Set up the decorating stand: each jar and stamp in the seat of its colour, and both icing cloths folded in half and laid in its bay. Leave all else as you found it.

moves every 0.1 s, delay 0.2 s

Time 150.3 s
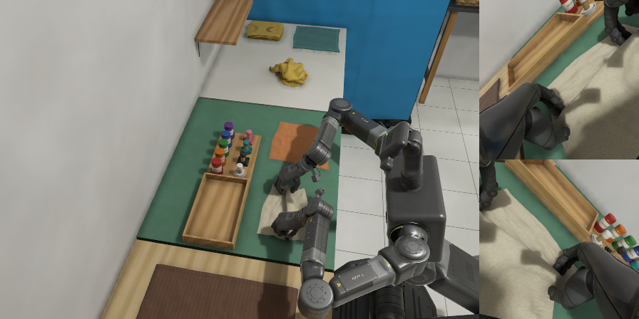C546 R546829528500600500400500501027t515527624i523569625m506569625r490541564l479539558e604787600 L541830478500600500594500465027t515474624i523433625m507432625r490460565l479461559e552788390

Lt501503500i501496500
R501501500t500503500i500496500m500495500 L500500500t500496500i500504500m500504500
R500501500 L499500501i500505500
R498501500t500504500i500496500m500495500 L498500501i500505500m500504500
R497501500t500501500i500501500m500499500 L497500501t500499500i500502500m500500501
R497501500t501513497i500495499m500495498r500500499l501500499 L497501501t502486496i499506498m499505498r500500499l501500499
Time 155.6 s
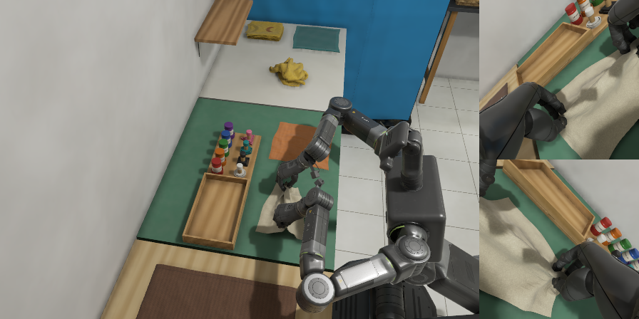C546 R545824528500600500400500501000t515544622i525553624m501553625r489543556l478541551e604785599 L539818478500600500594500465000t517457622i523444625m506447624r490457556l478458551e551782392

R501479500500499500500e500488500 L500477499
R501477499e500486500 L500475499
R500475499 L500474499500501499500
R500475498 L499473497
R499475496 L496474495500501500500
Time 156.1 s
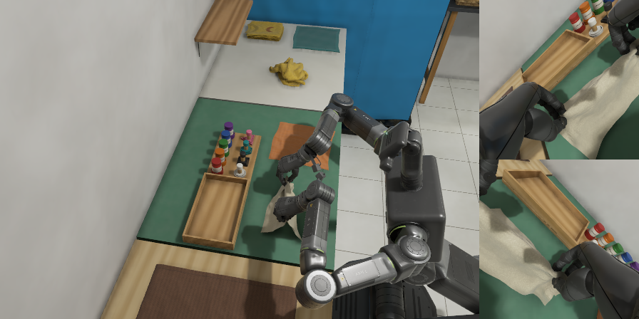C546 R545815528500600500400500500000t515544622i525553624m501553625r489543556l478541551e603780599 L539808478500600500593500464000t517457622i523444625m506447624r490457556l478458551e551777392

R498476494 L494476493
R497477490 L491478490
R496479488 L490479487
R495481486 L488482485
R494484486 L488484485
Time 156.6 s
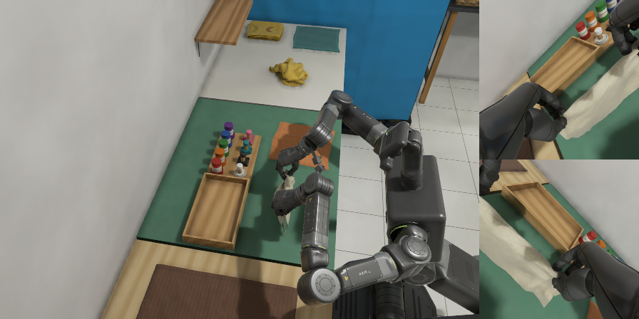C546 R544805526500600500400500500000t515544622i525553624m501553625r489543556l478541551e600774596 L537798476500600500593500463000t517457622i523444625m506447624r490457556l478458551e552772391

R495486487 L489487486
R496489489 L491489489
R497491492 L493492492
R498493494 L495494494
R499496497 L498496496
